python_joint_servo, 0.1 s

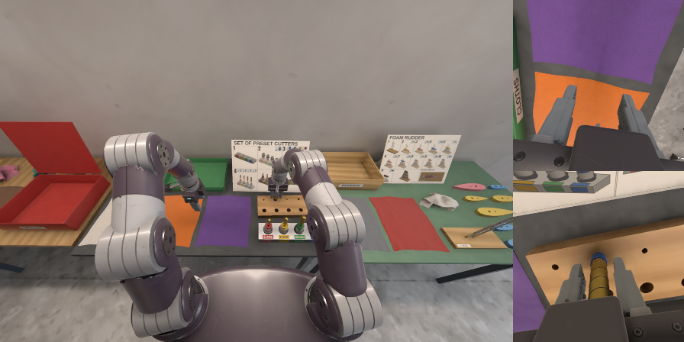R joints -10 51 24 68 0 37 10, 533 -104 76, 0 0 -100, 0 -100 0, 36. L joints 11 23 27 99 1 31 -102, 431 258 168, 0 -1 -100, -100 1 0, 52. Torso joints 783. Base. Head 0 48. Camera 23 1 838, 67 0 -74, 0 -100 0
right.servo_j([-0.177, 0.887, 0.420, 1.181, 0.000, 0.646, 0.176])
right.gripper.move(0.036)
left.servo_j([0.189, 0.403, 0.476, 1.723, 0.014, 0.539, -1.785])
left.gripper.move(0.052)
torso.move(0.783)
base.move(0.000, 0.000, 0.000)
head.move(-0.001, 0.837)

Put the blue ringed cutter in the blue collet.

pass
